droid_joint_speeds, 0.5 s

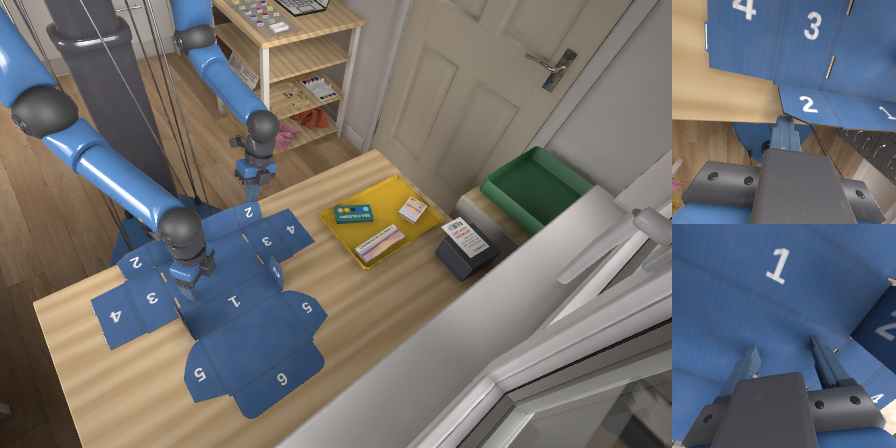R joints -22 18 58 0 -76 -14, 495 -48 15, 1 0 -100, 58 -81 0, 69. L joints 3 -16 100 16 -80 -4, 348 171 41, 9 -26 -96, 1 -97 26, 0. Torso joints 777. Base. Camera 953 -127 834, -41 45 -79, 60 79 14

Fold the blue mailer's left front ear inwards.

[0.00, 0.00, 0.01, 0.00, 0.00, 0.00, 0.26, -0.23, 0.29, -0.13, -0.02, -0.10, 0.24, 1.00, 0.000, 0.000, 0.000, 0.000]
